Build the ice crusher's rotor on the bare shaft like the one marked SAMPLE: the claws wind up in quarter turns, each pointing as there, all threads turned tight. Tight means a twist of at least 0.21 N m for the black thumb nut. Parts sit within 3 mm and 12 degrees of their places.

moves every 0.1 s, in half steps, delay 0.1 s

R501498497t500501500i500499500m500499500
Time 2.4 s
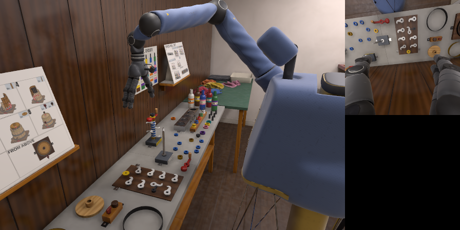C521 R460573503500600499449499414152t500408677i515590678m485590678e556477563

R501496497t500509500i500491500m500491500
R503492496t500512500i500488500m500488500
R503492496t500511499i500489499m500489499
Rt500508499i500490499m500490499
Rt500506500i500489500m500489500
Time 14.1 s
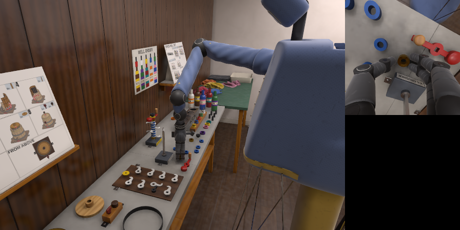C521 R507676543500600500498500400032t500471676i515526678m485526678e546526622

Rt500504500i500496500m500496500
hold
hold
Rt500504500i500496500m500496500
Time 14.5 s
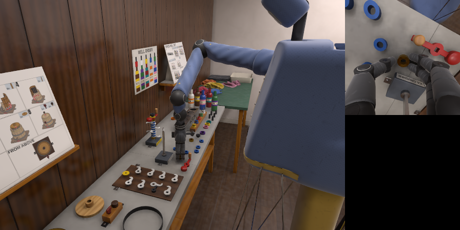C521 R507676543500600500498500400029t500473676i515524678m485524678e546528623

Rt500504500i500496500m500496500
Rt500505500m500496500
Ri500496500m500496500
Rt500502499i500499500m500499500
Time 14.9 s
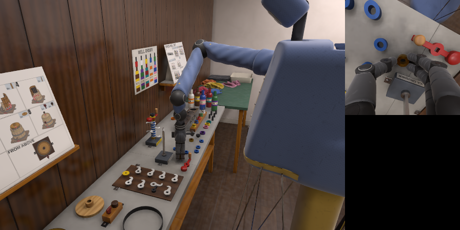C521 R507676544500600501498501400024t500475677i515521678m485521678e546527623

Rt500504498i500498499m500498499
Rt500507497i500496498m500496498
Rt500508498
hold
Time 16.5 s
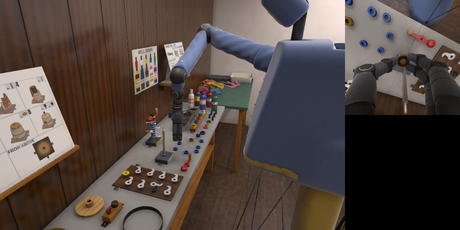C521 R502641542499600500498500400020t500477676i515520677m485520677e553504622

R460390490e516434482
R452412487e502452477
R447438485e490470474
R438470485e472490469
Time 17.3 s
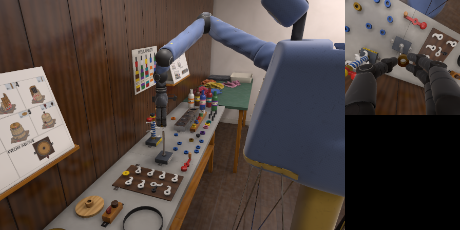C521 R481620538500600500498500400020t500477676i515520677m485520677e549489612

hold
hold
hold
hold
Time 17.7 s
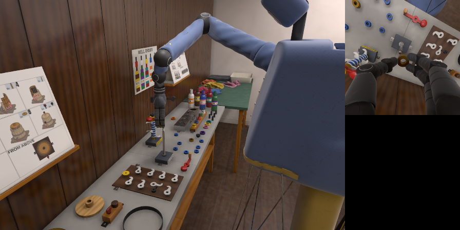C521 R480620538500600500498500400020t500477676i515520677m485520677e548490611

hold
R500498496
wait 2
R513502505
R524506513
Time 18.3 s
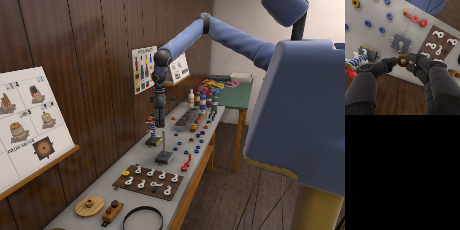C521 R479620538500600500498500400020t500477676i515520677m485520677e548490611

R521512512
R509514505
R501520497
R499524494e489514496
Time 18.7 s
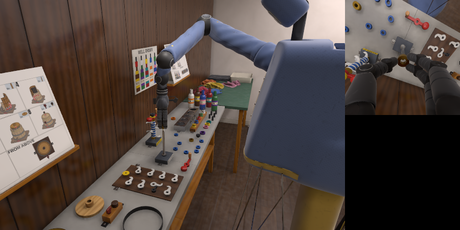C521 R483623540500600499498499400020t500477676i515520677m485520677e550492614

R500530496
R501532497i500494498
R502536499
R502538499499500503500
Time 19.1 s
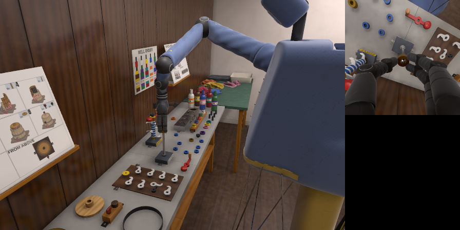C521 R483630540500600500498500400020t500477676i515520677m485519677e547495613

R504540498495500513500
R507542497492500526500e536544554
R510546498488500536500e552558568
R510550498488500541500e560570576
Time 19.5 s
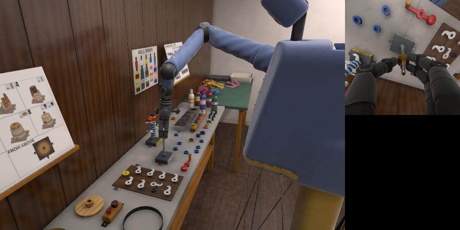C521 R483640540488599496498496400020t500477676i515520677m485519677e550502619

R508548498488500539500e563576572
R507546497490500531500
R505554496493500519500
R503566496
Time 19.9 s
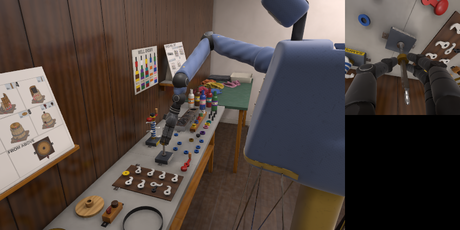C521 R484650541465593489500489401019t500477676i515519677m485518676e560516631

R500568496e494560507
R500560496t500507498m500500501e492546502
R500540496e497536504
R503524496
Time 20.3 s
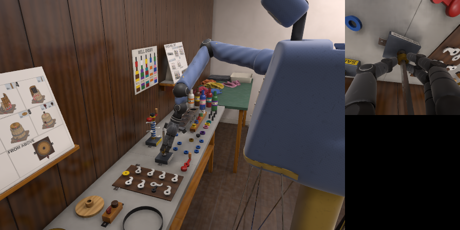C521 R484664541464592489500488401019t500477676i515519677m485517677e559527633

R501510497
hold
Rm500499500
hold
Rt500505498i500496499
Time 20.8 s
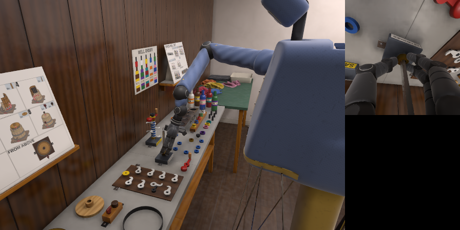C521 R484666541463592488500488401019t500477676i515519677m485517677e559531634

Rt500502500i500499500
Rt500499500i500501500m500501500
Rt500498500i500502500m500503500
Rt500497500i500504500m500504500
Rt500497500i500504500m500505500
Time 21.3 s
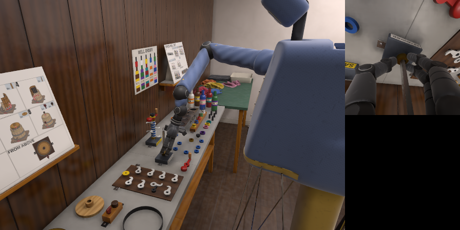C521 R484666540463592488500488401023t500474677i515521677m485519677e559531634

R501498497
Ri500503500m500505500
hold
Ri500502501m500503501
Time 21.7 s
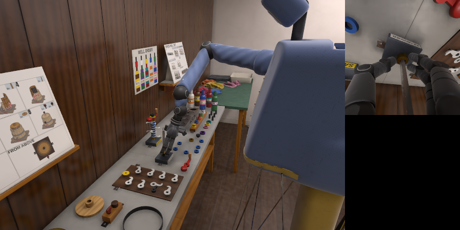C521 R484666540463592488500488401030t500472677i515525677m485524677e559531634

R504494498t500499500i500502501m500503501
R514482498500498500500
R530470497501496497500i500501500
R546468494502492495500
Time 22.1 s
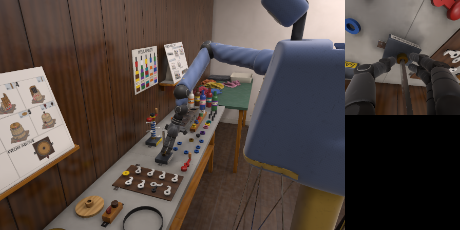C521 R486664540464592488501488401033t500471677i515527678m485527678e560530634

R551474487504486494500e513472505
R546480463505480491500e487472486
R536484436505474487500e458482467
R521490408508464483500e424494441
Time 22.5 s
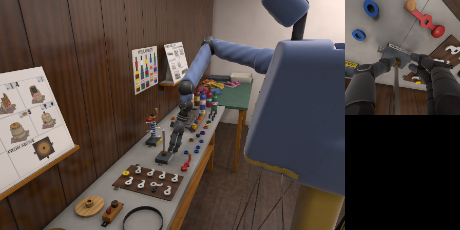C521 R496659536470594487512490401033t500471677i515527678m485527678e561524634

R509492392510458480500e398492415
R502494386515456480500e392518407
R498494388516456482500e402556414
R497496391514458482500e406552403
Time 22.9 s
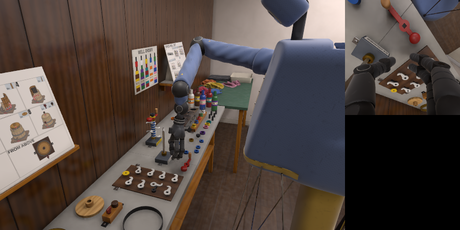C521 R498658514487598488540494408034t500471677i515527678m485527678e542523618

R498500393515460484500
R496502393515464489500
R497506409512472492500
R498514430508482494500
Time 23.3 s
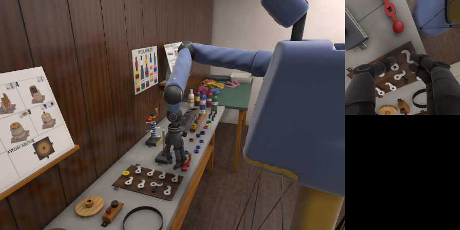C521 R497658492499600496563497422034t500471677i515527678m485527678e522528595

R500524462504490498500
R501526484502494499500
R503518496
hold
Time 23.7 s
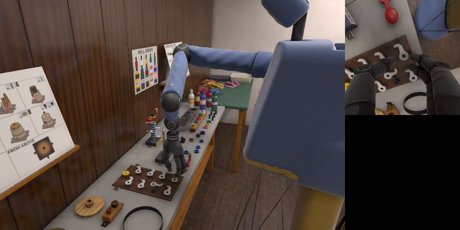C521 R497663485502600499568498427034t500471677i515527678m485527678e515531582

hold
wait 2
R499498498
hold
hold
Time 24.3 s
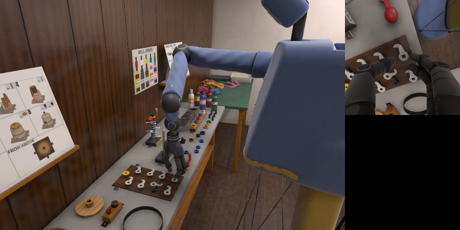C521 R497664485501600499568498427034t500471677i515527678m485527678e514532582

hold
R500518496
R502538495e495528494
R502542495e495532494
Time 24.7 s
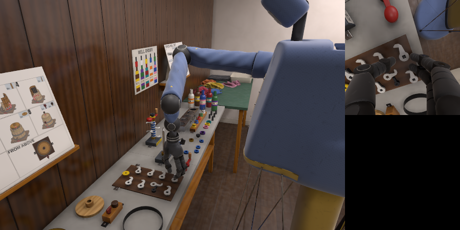C521 R497666485501600499568498427034t500471677i515527678m485527678e514533582

R503532496e497522499
R502526499
R502520499
R501512497
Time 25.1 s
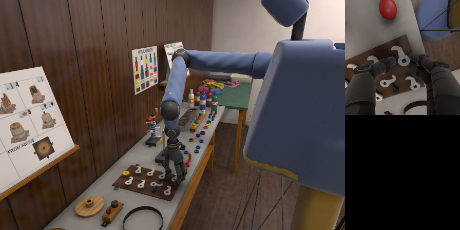C521 R497673485501600499568498427034t500471677i515527678m485527678e513538580

hold
Rt500505500i500495500m500495500
hold
Ri500495500m500494500
Rt500505500i500501500m500494500
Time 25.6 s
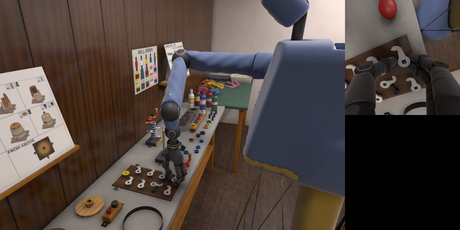C521 R497674485501600499568499427028t500474677i515525678m485524678e513539580

Rt500505500i500501500m500499500
Rt500505500
Rt500502499i500497499m500497499
Rt500505498i500493498m500493498
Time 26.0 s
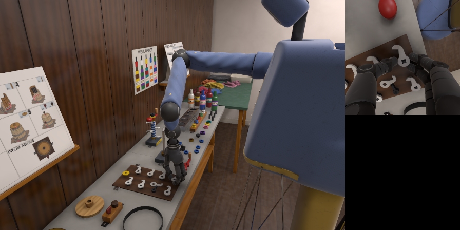C521 R497674485501600499568499427024t500477677i515525678m485523679e513539580

Rt500508497i500491498m500490497
Rm500492497
Rm500493498
hold
hold
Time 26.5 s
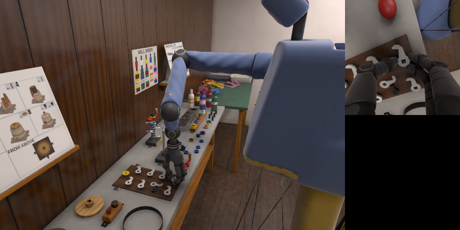C521 R497674485501600499568499427022t500478676i515523678m485520678e513539580

R501492497
R501482497500502500500
R502466499
R501450502500504500500
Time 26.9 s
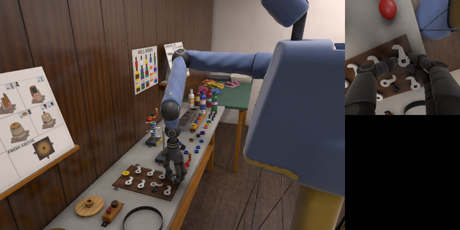C521 R497672485501600499568499426021t500478676i515523678m485520678e513538580

R495430518500518500500
R490416536500534500500
R484408556500552500500e542442560
R480410569502564499500e549444570
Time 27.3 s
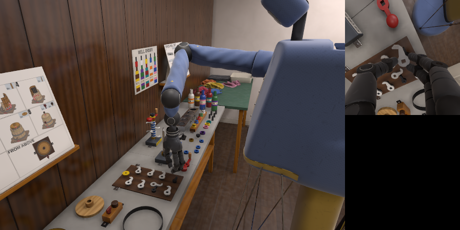C521 R496657491500600499554499416021t500478676i515523678m485520678e517530586

R480416574502570499500e551446566
R481422571502570499500e551420547
R481428567502570499500e550420540
R481430567502570499500e551446547
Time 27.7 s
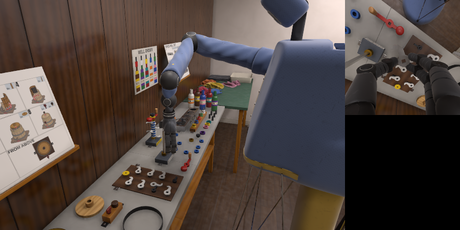C521 R492640506500600499507499400021t500478676i515523678m485520678e527516599

R480432571502572499500e553462552
R479436578502570499500e556438538
R476440584502568499500e557438537
R473446588502564499500e556464544
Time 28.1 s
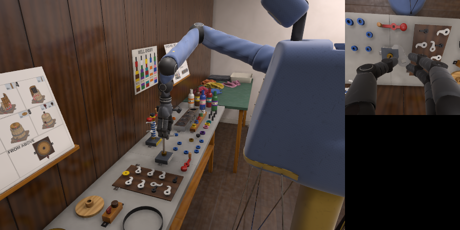C521 R487627522500600500457500410021t500478676i515523678m485520678e538503608

R475470587500554500500e549496548
R478492584500540500500e539508541
R483504563502524499500
R488506541
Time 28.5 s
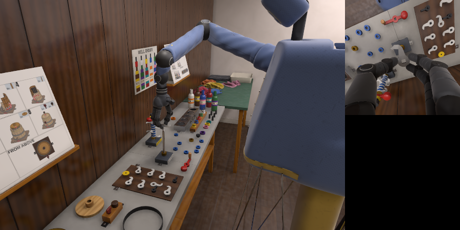C521 R482622541500600499428500430021t500478676i515523678m485520678e549499617

R494502516503502501500
hold
hold
hold
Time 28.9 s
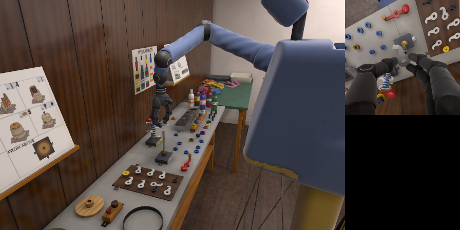C521 R481622545500600500427500432021t500478676i515523678m485520678e551500619

hold
hold
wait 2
R505500487500490500500
R509504478500480500500
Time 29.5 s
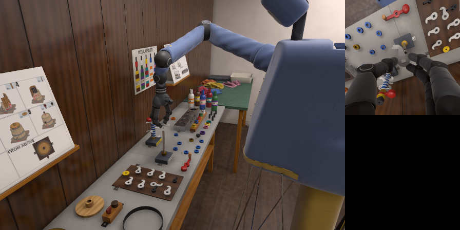C521 R481623545500600500427500432021t500478676i515523678m485520678e551500619

R509510478500480500500
R507514486500488500500
R504518494
R501522497
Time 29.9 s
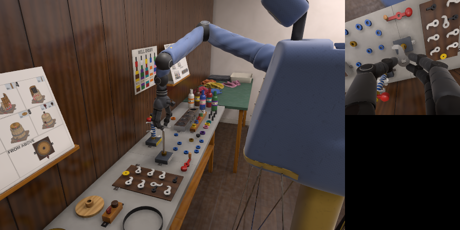C521 R482625541500600500435500424021t500478676i515523678m485520678e549500618

R501526497
R501532497
R500526496e494518501
R502522495t500504499i500498499m500497499e496512502
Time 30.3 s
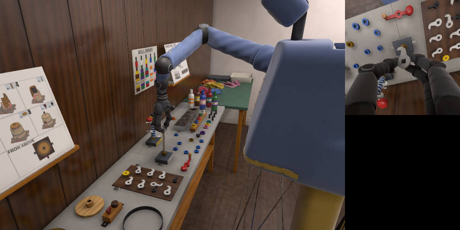C521 R482631542500600500435500424009t500484674i515517677m485515676e548505618

R503526496504500505500i500497500
R503536496507500510500t500503500i500497500m500497500
R505546496516500519500t500499503i500499502m500500502
R505552496524500526500t500499503i500499502
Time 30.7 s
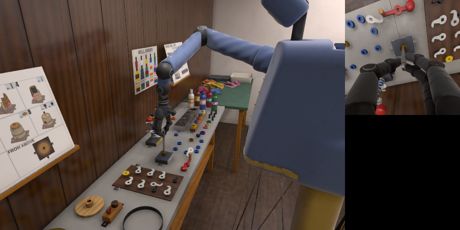C521 R483638541496600503435500424004t500487674i515515677m485512676e546507617

R506552493525500530500t500494502i500503501m500499502e459518464
R505554491525500530500m500496501e454520460
R506552493517498523500m500495500
R504536494t500501500i500499500m500499500
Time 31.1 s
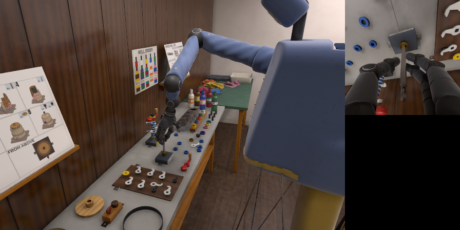C521 R483650541476595520435500424010t500482677i515518678m485511678e538511610

R502512499504500503500t500505499i500496499m500498499
Rt500505500i500495500m500497500
Rt500505500i500495500
Rt500504500i500501500
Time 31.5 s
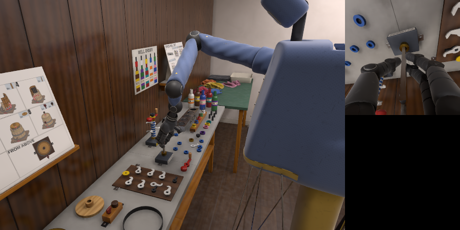C521 R483653541474594522435500424003t500486676i515516678m485508678e535514608

Rt500505500
Rt500501500i500497499
Rt500503498i500494498m500497498
Rt500505497i500493498m500495498
Rt500503498i500495499m500497499
